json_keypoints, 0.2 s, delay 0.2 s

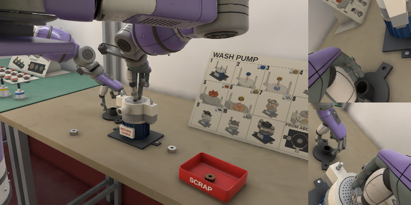R 469 1 146, 0 0 -100, 91 42 0, 6, tips 15 35 124, 24 55 125, 6 56 126, -10 43 57. L 548 183 38, 0 0 -100, -60 80 1, 46, tips 15 -16 125, 24 -77 126, 6 -78 125, -10 -40 66. Base. Camera -167 -525 416, 77 55 -33, 59 -81 3
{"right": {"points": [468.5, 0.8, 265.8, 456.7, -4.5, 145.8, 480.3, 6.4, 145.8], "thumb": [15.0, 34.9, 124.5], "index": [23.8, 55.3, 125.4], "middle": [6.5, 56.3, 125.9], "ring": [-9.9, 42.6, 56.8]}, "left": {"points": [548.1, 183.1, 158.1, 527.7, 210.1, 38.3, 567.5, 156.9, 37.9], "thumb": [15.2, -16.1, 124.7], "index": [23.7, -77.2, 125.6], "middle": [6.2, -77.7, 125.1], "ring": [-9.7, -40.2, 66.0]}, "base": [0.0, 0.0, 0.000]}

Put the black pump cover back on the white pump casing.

{"right": {"points": [468.5, 0.8, 265.9, 459.4, -3.3, 145.9, 477.5, 5.1, 145.9], "thumb": [14.2, 42.9, 122.4], "index": [23.0, 51.8, 124.2], "middle": [6.1, 52.0, 124.2], "ring": [-9.9, 42.6, 56.1]}, "left": {"points": [547.9, 182.8, 148.6, 527.4, 209.9, 28.8, 567.3, 156.5, 28.4], "thumb": [15.3, -15.7, 124.7], "middle": [6.2, -78.1, 125.1], "ring": [-9.7, -40.2, 66.6]}}
